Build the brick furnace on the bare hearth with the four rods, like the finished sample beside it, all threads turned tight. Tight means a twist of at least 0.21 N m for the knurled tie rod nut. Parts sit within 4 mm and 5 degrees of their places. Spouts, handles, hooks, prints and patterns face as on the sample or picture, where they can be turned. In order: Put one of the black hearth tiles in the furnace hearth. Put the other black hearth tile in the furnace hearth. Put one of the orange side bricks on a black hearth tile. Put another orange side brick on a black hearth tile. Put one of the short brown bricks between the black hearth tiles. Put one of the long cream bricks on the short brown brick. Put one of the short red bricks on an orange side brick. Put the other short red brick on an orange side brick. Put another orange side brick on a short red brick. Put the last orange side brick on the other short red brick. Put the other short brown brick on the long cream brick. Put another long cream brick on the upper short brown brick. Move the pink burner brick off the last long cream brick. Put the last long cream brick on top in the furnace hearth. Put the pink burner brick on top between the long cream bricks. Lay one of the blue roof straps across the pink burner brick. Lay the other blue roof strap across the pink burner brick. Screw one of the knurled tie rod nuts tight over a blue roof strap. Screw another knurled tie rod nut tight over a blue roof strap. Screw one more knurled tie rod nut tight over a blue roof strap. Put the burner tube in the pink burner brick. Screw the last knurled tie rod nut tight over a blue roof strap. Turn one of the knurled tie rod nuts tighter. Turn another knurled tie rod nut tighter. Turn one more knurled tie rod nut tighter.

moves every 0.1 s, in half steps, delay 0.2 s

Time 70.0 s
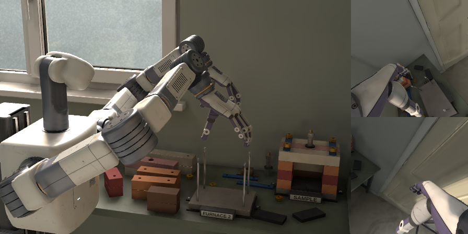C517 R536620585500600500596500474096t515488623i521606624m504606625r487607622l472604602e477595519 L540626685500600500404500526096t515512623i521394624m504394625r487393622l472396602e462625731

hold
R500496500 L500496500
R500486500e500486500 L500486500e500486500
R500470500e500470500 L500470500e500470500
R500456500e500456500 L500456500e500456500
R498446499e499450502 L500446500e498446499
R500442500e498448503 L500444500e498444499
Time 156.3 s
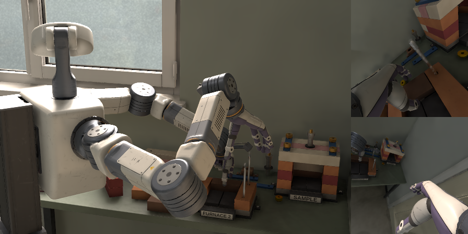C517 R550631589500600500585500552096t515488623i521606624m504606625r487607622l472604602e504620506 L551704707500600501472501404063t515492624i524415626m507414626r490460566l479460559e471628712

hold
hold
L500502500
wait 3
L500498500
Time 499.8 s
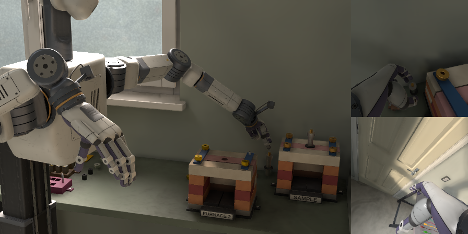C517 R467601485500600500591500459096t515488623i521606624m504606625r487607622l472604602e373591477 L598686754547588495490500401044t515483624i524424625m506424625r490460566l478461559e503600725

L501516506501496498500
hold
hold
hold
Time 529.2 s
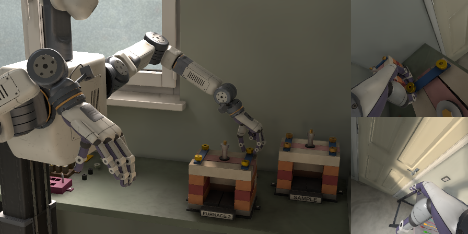C517 R467601485500600500591500459096t515488623i521606624m504606625r487607622l472604602e373591477 L571672701499600500405499530029t515475624i524432625m506431625r490460566l478461560e481585737

L503500499501428498500
L503500499501420498500
L504498501501408498500
L502500501500394500500
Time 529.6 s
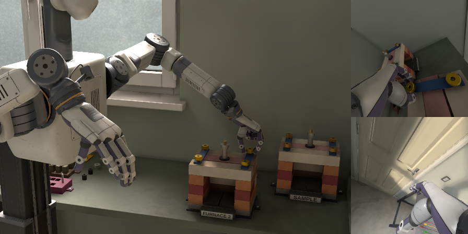C517 R467601485500600500591500459096t515488623i521606624m504606625r487607622l472604602e373591477 L571672701500600500401500487029t515475624i524432625m506431625r490460566l478461560e482587737

L503500499500386500500
L500502500500384500500
L500502500502386501500e570572448
L500502500501386503500
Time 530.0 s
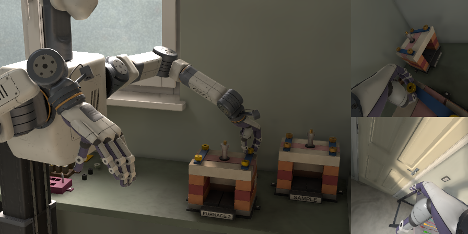C517 R467601485500600500591500459096t515488623i521606624m504606625r487607622l472604602e373591477 L571672701500600500434500425029t515475624i524432625m506431625r490460566l478461560e490598733

L501500498501386503500
L499500497499386502500
L499502497499392502500e554520442
L498502499499400502500e553482451
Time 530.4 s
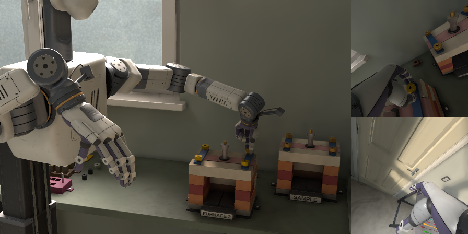C517 R467601485500600500591500459096t515488623i521606624m504606625r487607622l472604602e373591477 L571672701501600500496500400029t515475624i524432625m506431625r490460566l478461560e503611723

L499500502502418501500e543466464
L499498502502436501500e526472474
L500500500500462500500
hold
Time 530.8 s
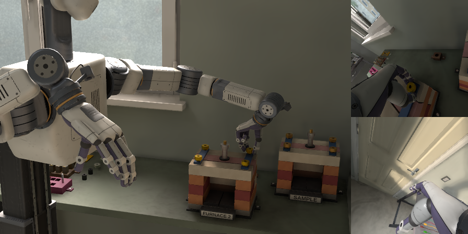C517 R467601485500600500591500459096t515488623i521606624m504606625r487607622l472604602e373591477 L571672701500600500564500423029t515475624i524432625m506431625r490460566l478461560e513610713

hold
L500500500500500500500
L500500500
Lt500495500i500505500m500505500
hold
L500500500500502500500i500505500m500505500
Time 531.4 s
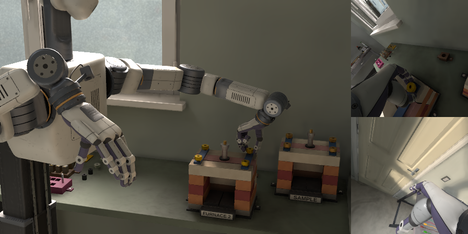C517 R467601485500600500591500459096t515488623i521606624m504606625r487607622l472604602e373591477 L571672701500600500573500431029t515475624i524432625m506431625r490460566l478461560e515609711

Lt500499500i500501500m500501500
L500502500500508500500t501493498i499504499m500503498r500500499l501500499
L500502500500520500500t502486496i499507498m500506497r500500497l501500497
L500500500500540500500t502483495i499509497m500508497
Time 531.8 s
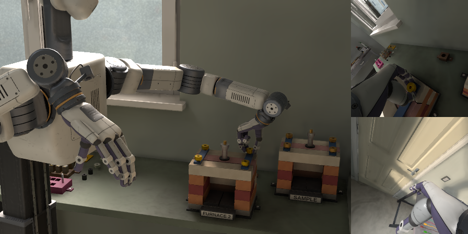C517 R467601485500600500591500459096t515488623i521606624m504606625r487607622l472604602e373591477 L571672701500600500572500431022t515472625i524435626m506435626r490460566l478461560e515609711

L500500500500570500500r500500497
L499500502500598500500t501484495i499509497r500500497l501500498
L500500500500610500500l501500498e452468555
L500500500500614500500r500500497l500500498
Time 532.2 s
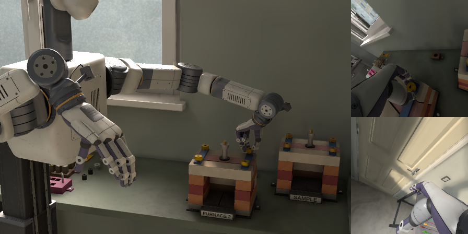C517 R467601485500600500591500459096t515488623i521606624m504606625r487607622l472604602e373591477 L571672701500600500551500414020t515471624i524436625m506436625r490460563l479461557e512608715

L500500500500614500500l500500498
L500500500500612500500r500499497l500500498
L502500501500612500500
L500500500499614502500t500483495r500499498l500499498
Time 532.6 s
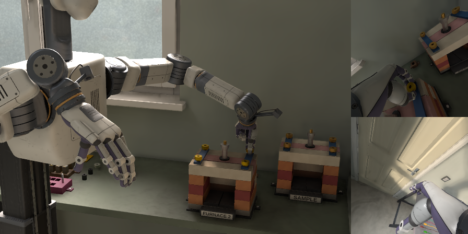C517 R467601485500600500591500459096t515488623i521606624m504606625r487607622l472604602e373591477 L571672701500600500476500403020t515471624i524436625m506436625r490460560l479460554e502602726

L500500500499616502500
L500500500498612499500
L500500500498598499500r500499499l500499499
L500500500498584499500
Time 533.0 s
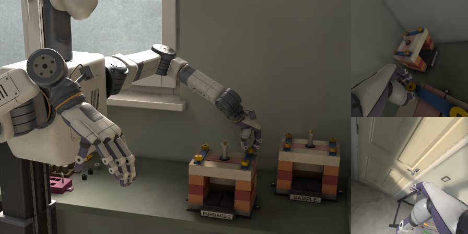C517 R467601485500600500591500459096t515488623i521606624m504606625r487607622l472604602e373591477 L571672701499600501414499448020t515471624i524436625m506436625r490459557l479460552e487595735

L501500498497574501500
L501500498497566501500m500508497r499499499
L500500500500560500500
L500500500501558498500
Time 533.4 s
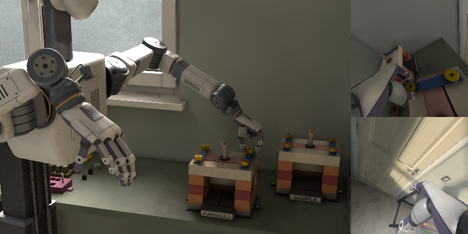C517 R467601485500600500591500459096t515488623i521606624m504606625r487607622l472604602e373591477 L571672701500600501400500501019t514470624i524436625m506436625r490458556l478459551e479590738

L500500500500558500500t502489497i499506499m500506498
L500500500500560500500r500499500
L501500498500564500500
L501500498500568500500t500489497
